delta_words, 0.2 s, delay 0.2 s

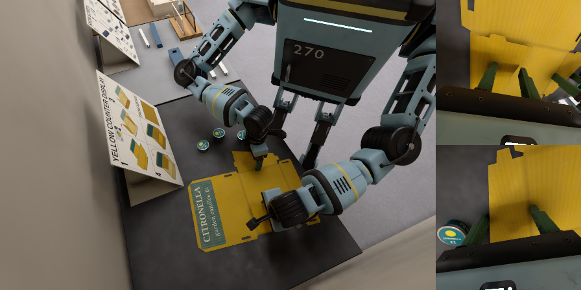R 102 757 462, 1 100 -5, 23 -5 -97, 81. L 127 741 258, -8 94 32, -23 -33 92, 41. Base. Camera 1551, -4 82 57, 100 4 0

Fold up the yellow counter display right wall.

R up 14 near 6 tipnear 4 tipright 1 close 4 L down 7 away 2 tipaway 1 open 1 B500500500
